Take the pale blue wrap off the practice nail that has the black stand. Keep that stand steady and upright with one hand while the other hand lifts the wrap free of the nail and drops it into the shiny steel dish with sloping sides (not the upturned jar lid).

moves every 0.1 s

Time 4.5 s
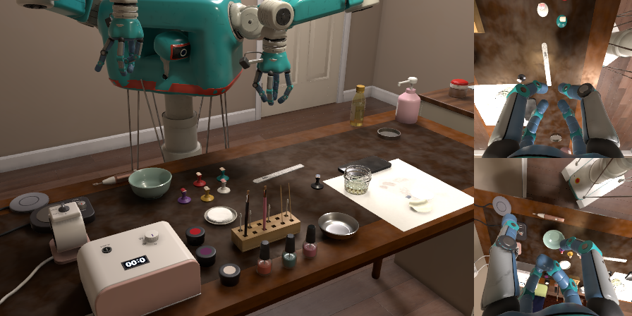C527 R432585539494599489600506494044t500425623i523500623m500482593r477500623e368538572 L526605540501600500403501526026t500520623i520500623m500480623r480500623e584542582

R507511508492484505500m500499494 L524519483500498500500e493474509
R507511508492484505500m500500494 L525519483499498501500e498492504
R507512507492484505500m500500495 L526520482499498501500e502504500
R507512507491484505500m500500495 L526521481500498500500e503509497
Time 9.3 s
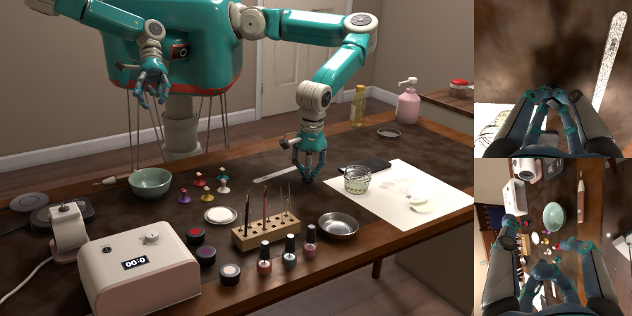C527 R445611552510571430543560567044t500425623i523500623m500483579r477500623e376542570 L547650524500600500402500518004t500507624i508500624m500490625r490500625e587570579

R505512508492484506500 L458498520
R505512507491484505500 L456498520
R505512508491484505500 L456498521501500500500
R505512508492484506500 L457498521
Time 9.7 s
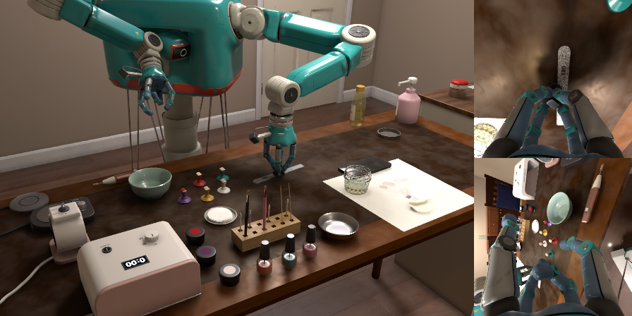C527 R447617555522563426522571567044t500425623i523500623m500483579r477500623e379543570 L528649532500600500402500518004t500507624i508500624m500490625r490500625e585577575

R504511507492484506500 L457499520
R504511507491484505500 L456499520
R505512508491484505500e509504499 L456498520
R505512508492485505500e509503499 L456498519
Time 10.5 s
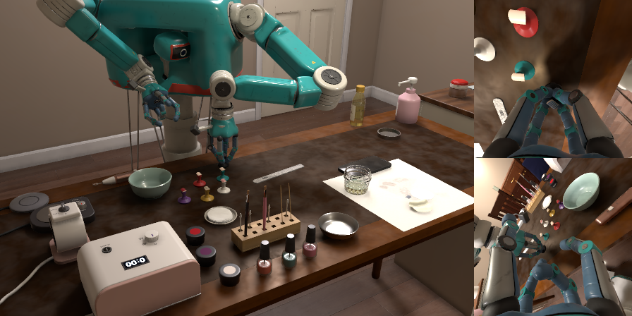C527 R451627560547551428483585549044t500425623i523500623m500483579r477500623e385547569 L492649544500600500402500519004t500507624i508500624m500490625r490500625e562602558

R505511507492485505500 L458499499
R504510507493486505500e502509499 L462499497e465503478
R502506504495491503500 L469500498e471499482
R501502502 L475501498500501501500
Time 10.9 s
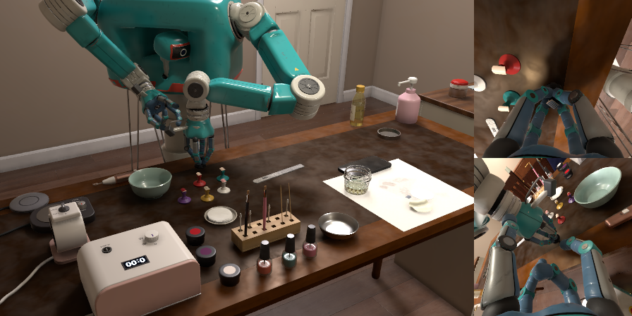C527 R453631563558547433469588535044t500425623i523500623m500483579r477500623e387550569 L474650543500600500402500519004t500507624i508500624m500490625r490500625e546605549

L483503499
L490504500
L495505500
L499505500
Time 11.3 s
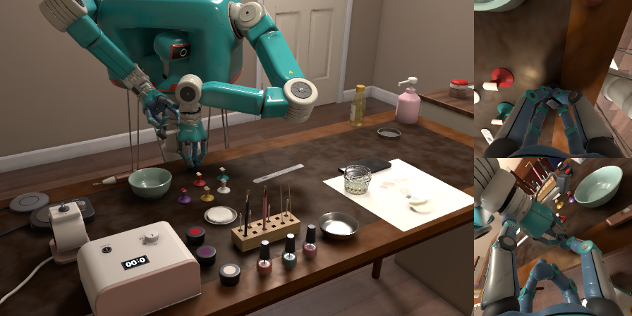C527 R453631563558547433469588535044t500425623i523500623m500483579r477500623e387550568 L470652543500600500402500519004t500507624i508500624m500490625r490500625e542607547

hold
L500500501
hold
hold
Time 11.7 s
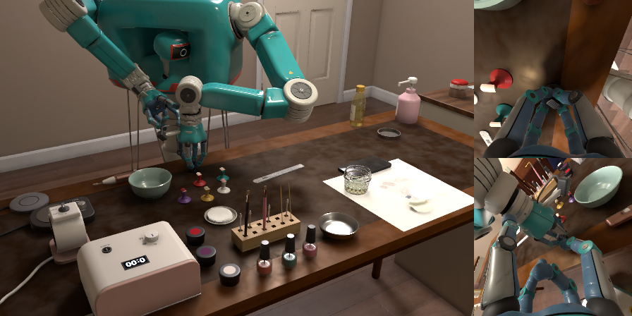C527 R453631563558547433469588535044t500425623i523500623m500483579r477500623e387550568 L470653543500600500402500519004t500507624i508500624m500490625r490500625e542608548

Lt500508500i507500500m500492501r493500500
Lt500510498m500493500
Li507500500m500493500r493500500
Lt500511499i507500500m500493500r493500500
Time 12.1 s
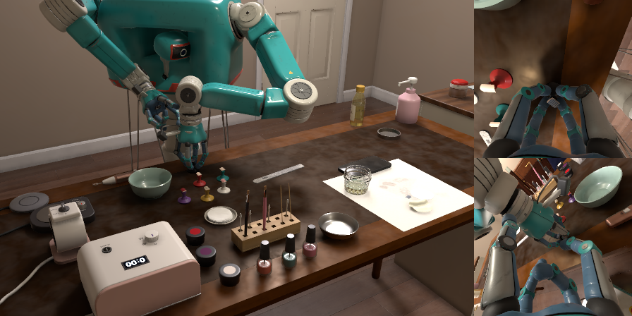C527 R453631563558547433469588535044t500425623i523500623m500483579r477500623e387550568 L470653543500600500402500519017t500515622i513500623m500484625r485500624e542608548

Lt500507501i507500500m500496499r494500500
Lt500503501i505500500r496500499
Lr498500499
Lm500499499
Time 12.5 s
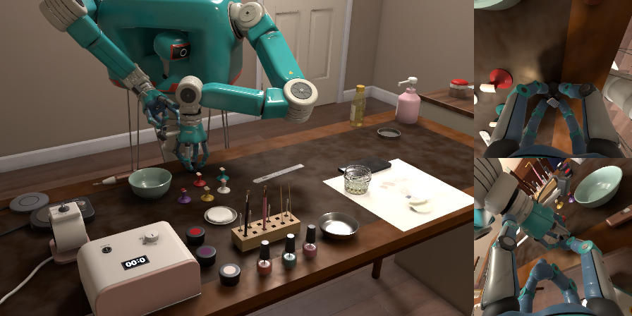C527 R453631563558547433469588535044t500425623i523500623m500483579r477500623e387550568 L470653543500600500402500519027t500521623i520500623m500481624r480500624e542608548

hold
hold
L501487501500500499500e499489492
L502474500e500477486
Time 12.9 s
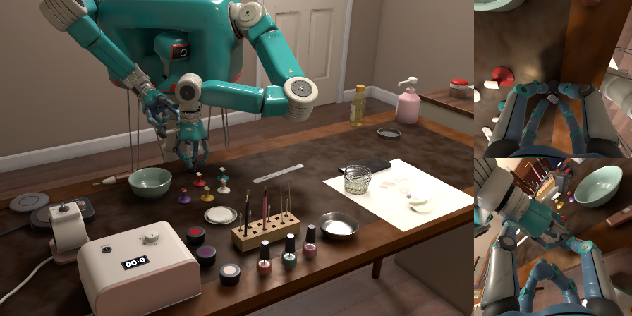C527 R453631563558547433469588535044t500425623i523500623m500483579r477500623e387550568 L470649543500600500402500519027t500521623i520500623m500480623r480500623e542606546

L507464493e506465483
R501500500 L513460486e512460486
R505506496 L519460479e516463492
R509513490 L521463475
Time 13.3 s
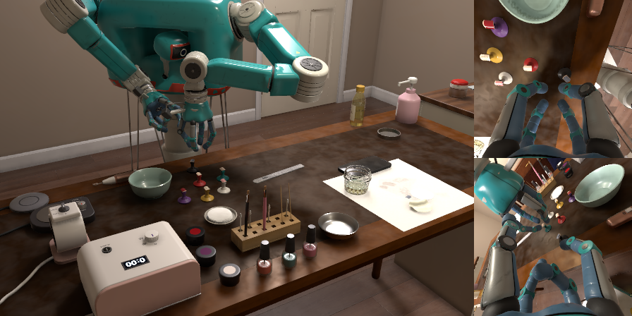C527 R454633561558547433469588535044t500425623i523500623m500483579r477500623e387551568 L476633536500600500402500519027t500521623i520500623m500480623r480500623e546591541

R512521486e496526497 L521469476
R514524484e494531497 L518474479
R513524484 L513480484
R513520486 L510485489
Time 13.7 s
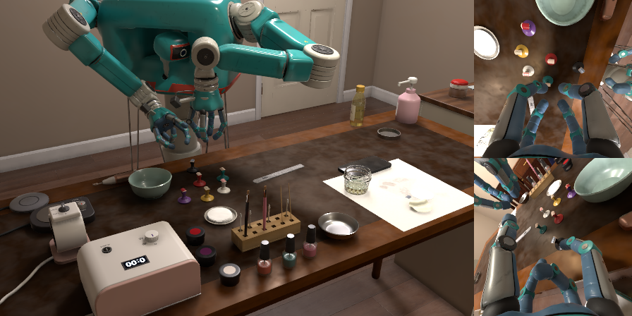C527 R459642555558547433470588535044t500425623i523500623m500483579r477500623e387562568 L482624528500600500402500519027t500521623i520500623m500480623r480500623e552582541

R510515490 L506491495
R507511493
R503505496
hold
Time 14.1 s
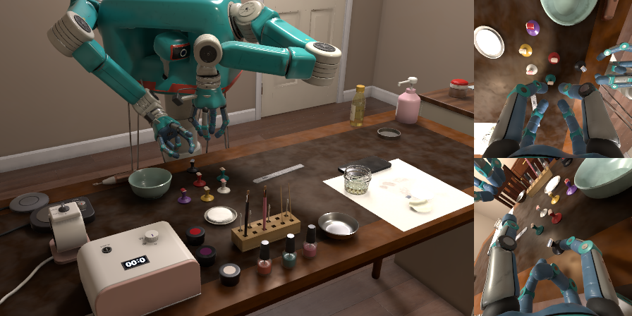C527 R462648552558547433469588535044t500425623i523500623m500483579r477500623e389567568 L484622527500600500402500519027t500521623i520500623m500480623r480500623e553581542

hold
Lt500500501i501500500r499500500
Lt500507503i512500503m500492502r488500503
Lt500522505i537500504m500475504r463500504
Lt500539503i558500496m500459503r442500496
Lt500543498i558500488m500457498r442500488
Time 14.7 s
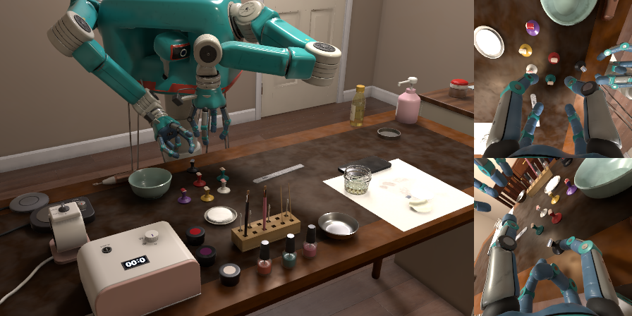C527 R462648552558547433469588535044t500425623i523500623m500483579r477500623e389567568 L484622527500600500402500519065t500540628i549500628m500461628r451500628e553581542

Li546500482m500466495r454500482
Lt500518495
Lt500508497i514500490r486500490
hold
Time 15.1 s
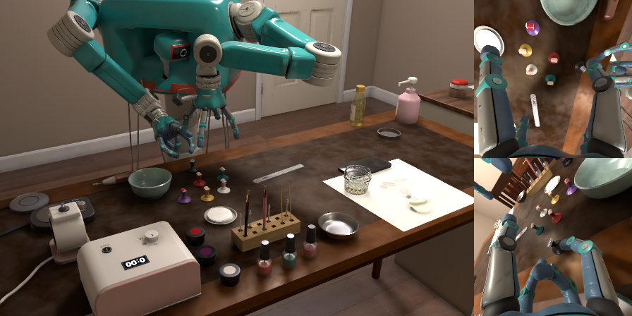C527 R462648552558547433470588535044t500425623i523500623m500483579r477500623e389567568 L484622527500600500402500519126t500572623i593500611m500428623r407500611e553581542

Lt500501500m500499500r497500497
R501500500 Lt500496500m500504500
R506505496e500510501 Lt500486500i501500499m500512500
R511510492e496518501 Lt500487500m500512500
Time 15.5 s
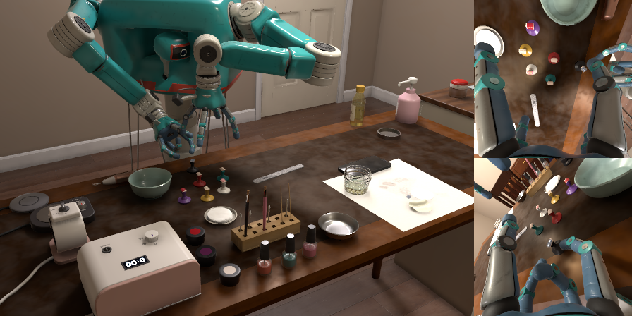C527 R463648551558547433469588535044t500425623i523500623m500483579r477500623e389568568 L484622527500600500402500519126t500571623i596500609m500430623r406500611e553581542

R511511490500500501500e499519502 Lt500489500m500511500
R509509491 Lt500493500m500511500
R508505492 Lt500495500m500511500
R507504494e499509501 Lt500495500m500511500
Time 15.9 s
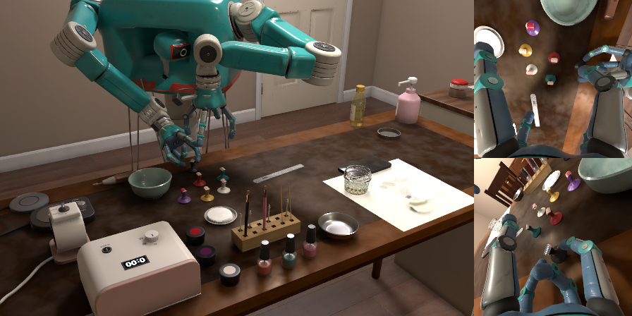C527 R468653547557547433469588536044t500425623i523500623m500483579r477500623e390574569 L484622527500600500402500519096t500556623i596500609m500446623r407500611e553581542

R504502497 Lt500495500m500511500
Lt500494500m500511497
R500499500 Lt500492500m500512494
Lt500492500m500512490
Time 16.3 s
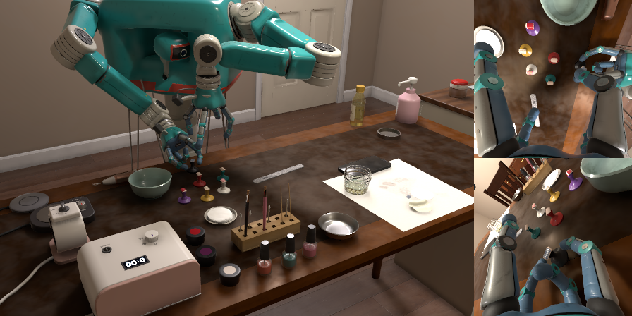C527 R469654546557547433469588536044t500425623i523500623m500483579r477500623e389576569 L484622527500600500402500519076t500549623i596500608m500459621r407500611e553581542

Lt500492498m500512490
Lt500493496m500511493
Lt500491493m500511497
Lt500488490m500510499
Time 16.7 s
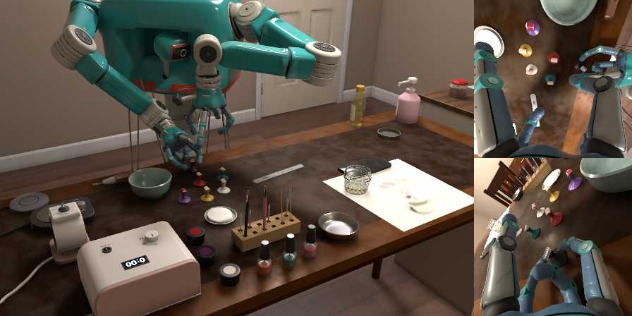C527 R469654546557547433469588536044t500425623i523500623m500483579r477500623e389576569 L484622527500600500402500519053t500539620i596500608m500473612r407500611e553581542

Lt500487492m500513500
Lm500513500
Ri492500500r508500500 Lt500494498m500512500
Ri493500501r507500501 Lt500495499m500506499
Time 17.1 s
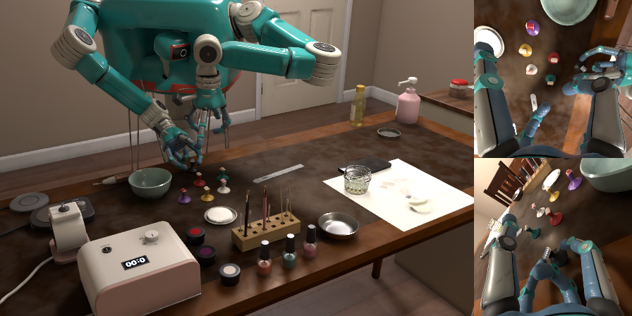C527 R469654546557547433469588536044t500425623i522500623m500483579r478500623e389576569 L484622527500600500402500519027t500526612i596500608m500486612r407500611e553581542

Ri493500501r507500501 Lt500495499m500504499
Ri493500501r507500501 Lt500494500m500502499
Ri493500500r507500500 Lt500487500
Ri492500499r508500499 Lt500488500
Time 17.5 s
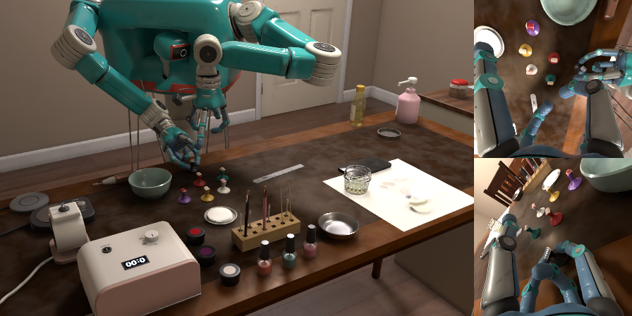C527 R469654546557547433469588536044t500425623i514500625m500483579r486500625e389576569 L484622527500600500402500519016t500519611i596500608m500490611r407500611e553581542

Ri493500499r507500499 Lt500497498i499500501m500507496r498500498
Ri495500499r505500499 Lt500498500i501500500m500501500r497500497
Ri494500498r506500498 Lt500497498i499500501m500504497r498500498
Ri491500497r509500497 Lt500491496i497500503m500508494r499500500
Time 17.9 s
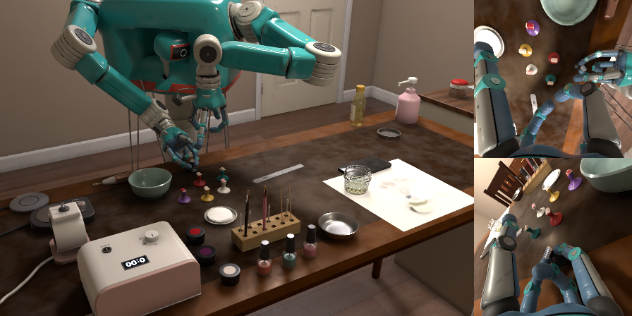C527 R469654546557547433469588536044t500425623i510500625m500483579r490500625e389576569 L484622527500600500402500519006t500512611i596500608m500493610r407500611e553581542

Ri488500495r512500495 Lt500499500i499500500m500499501r497500497
Ri486500493r514500493 Lt500498499i499500500m500503499r498500498
Ri485500492r515500492 Lt500502503i503500497m500494504r497500497
L500500501i502500498
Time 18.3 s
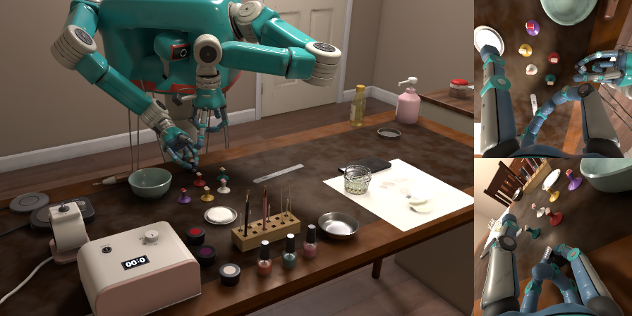C527 R469654546557547433469588536044t500425623i509500625m500483579r491500625e389576569 L484622527500600500402500519000t500509609i592500612m500496608r405500610e553581542

L498511503i502500498
L496523506i502500498
L494533508i502500498
L492539510i502500498
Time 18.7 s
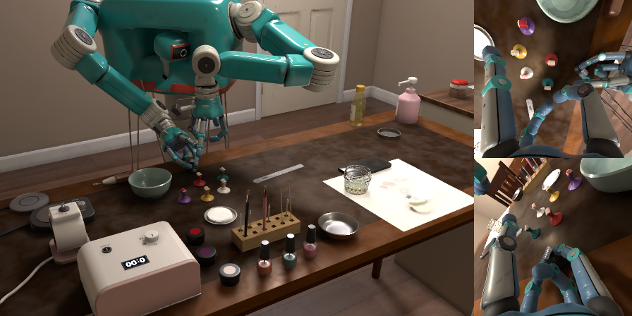C527 R469654546557547433469588536044t500425623i509500625m500483579r491500625e389576569 L482631529500600500402500519005t500510611i591500613m500491611r404500608e552586542

L489539514
L485534519
L481521524i504500497
L478509527
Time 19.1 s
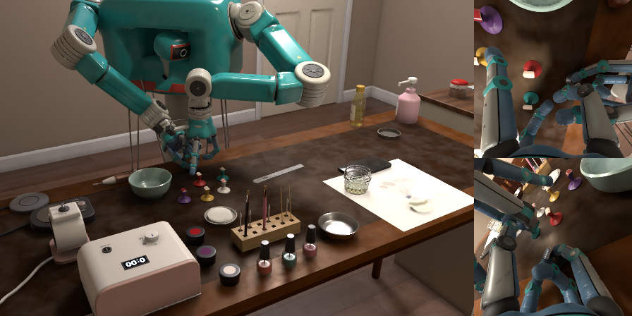C527 R469654546557547433469588536044t500425623i509500625m500483579r491500625e389576569 L477645535501600500402501519005t500510611i590500614m500491611r404500608e547596543

L481503523
L487501516i503500497
L493500509i503500497
Li503500497
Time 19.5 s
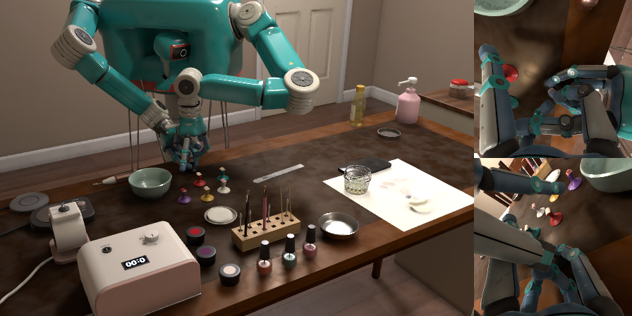C527 R469654546557547433469588536044t500425623i509500625m500483579r491500625e389576569 L470647543500600500402500519005t500510611i593500612m500491611r404500608e542599542

Li502500498
hold
hold
L500502500500501500500i502500498
L500506500i502500498
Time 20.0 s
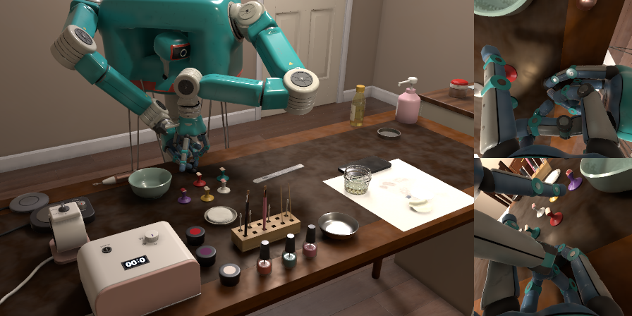C527 R469654546557547433469588536044t500425623i509500625m500483579r491500625e389576569 L470648543500600500402500520005t500510611i592500613m500491611r404500608e542599543

L500507501500501501500i502500498
L500505501
hold
hold
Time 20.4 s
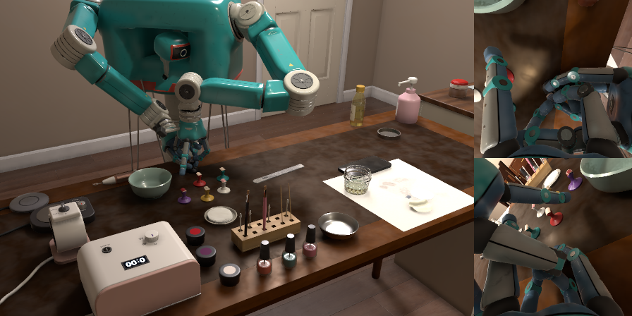C527 R469654546557547433469588536044t500425623i509500625m500483579r491500625e389576569 L470651543500600500402500521005t500510611i590500614m500491611r404500608e542601543

hold
L500499501
L500500501
hold
L501500500
